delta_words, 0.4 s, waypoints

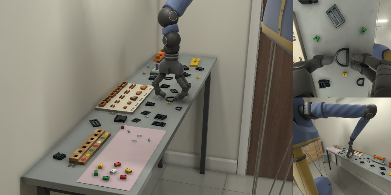R 113 714 1912, 1 100 0, 92 -1 -40, 45, tips 0 -35 159, 15 33 160, -15 33 160. Base. Camera 722, 0 35 94, 100 -1 0

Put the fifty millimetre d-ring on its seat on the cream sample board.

R down 4 tipaway 0 close 2t500503500i500496500m500496500 B500500500
